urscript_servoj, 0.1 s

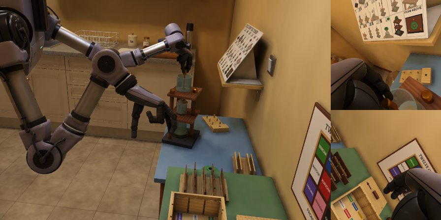R joints 12 16 139 -2 -109 -1, 431 -367 415, 7 -30 -95, 100 -4 8, 90, tips 15 -5 124, 25 99 125, 5 99 125, -11 40 66, -27 38 59. L joints 55 -5 58 -28 -85 41, 714 295 398, 0 0 -100, -74 -67 0, 9, tips 15 -36 123, 22 -60 125, 5 -60 123, -11 -40 63, -27 -37 57. Torso joints 630. Base. Camera 300 -1056 792, 21 89 -40, 98 -21 5
servoj([0.2023, 0.2742, 2.4186, -0.0306, -1.8990, -0.0201]) # right
rq_move(17) # right
set_thumb([0.015, -0.005, 0.124]) # right
set_index([0.025, 0.099, 0.125]) # right
set_middle([0.005, 0.099, 0.125]) # right
set_ring([-0.011, 0.040, 0.066]) # right
set_little([-0.027, 0.038, 0.059]) # right
servoj([0.9547, -0.0813, 1.0058, -0.4903, -1.4804, 0.7083]) # left
rq_move(230) # left
set_thumb([0.015, -0.036, 0.123]) # left
set_index([0.022, -0.060, 0.125]) # left
set_middle([0.005, -0.060, 0.123]) # left
set_ring([-0.011, -0.040, 0.063]) # left
set_little([-0.027, -0.037, 0.057]) # left
set_torso([0.630])
set_base([0.000, 0.000, 0.0000])

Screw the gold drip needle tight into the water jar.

servoj([0.2017, 0.2737, 2.4187, -0.0317, -1.8982, -0.0207]) # right
set_thumb([0.015, -0.005, 0.125]) # right
servoj([0.9005, -0.0096, 1.1652, -0.1835, -1.4435, 0.2553]) # left
rq_move(255) # left
set_thumb([0.020, -0.072, 0.103]) # left
set_index([0.020, -0.040, 0.116]) # left
set_middle([0.005, -0.043, 0.115]) # left
set_ring([-0.011, -0.040, 0.060]) # left
set_little([-0.027, -0.037, 0.056]) # left
set_base([0.000, 0.000, -0.0002])
